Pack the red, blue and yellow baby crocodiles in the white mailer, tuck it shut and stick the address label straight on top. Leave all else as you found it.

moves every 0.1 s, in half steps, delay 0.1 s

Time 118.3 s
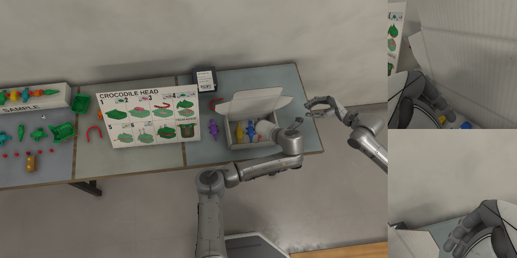C568 R617758379416554507508501600025t515530634i524571636m507571636r489572631e697738270 L571773365523589540588499452021t514475634i517423636m507453580r489456571e505740291

R489496553501498506500 L395478457512532487500e341514453
R494496532 L397478456511532486500e344504440
R497498513 L397478456511532486500e348496427
L397478456512532487500e355488417
L395480457512532487500e360480405
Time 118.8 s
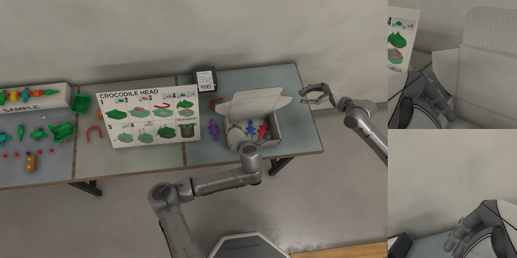C568 R614757392414550505506500600025t515530634i524571636m507571636r489572631e689736281 L546767354544581540571496430021t514475634i517423636m507453580r489456571e465743277

L396480459512530485500e366470395
L396480459512530485500e375458386
L398478458511532486500
L406480460512530487500
L418482466510526488500
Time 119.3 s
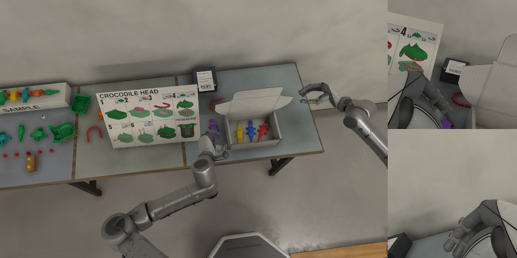C568 R614757392414550505506500600025t515530634i524571636m507571636r489572631e689736281 L521761343563571533549497413021t514475634i517423636m507453580r489456571e432734249

L438488475507518492500
L461490486504512494500
L483496493
hold
L501500497502500499500
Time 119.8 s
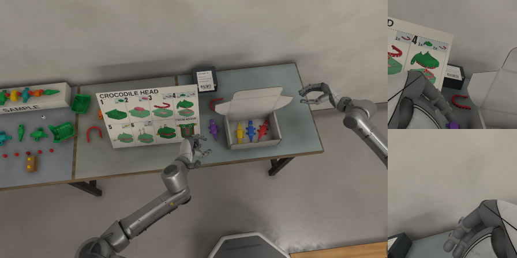C568 R614757392414550505506500600025t515530634i524571636m507571636r489572631e689736281 L507758337572565527535500406021t514475634i517423636m507453580r489456571e421724233

L501498497
hold
hold
Lt499504501i500495501m499500504r500501501
Lt497514502i501484502m499498520r500502514
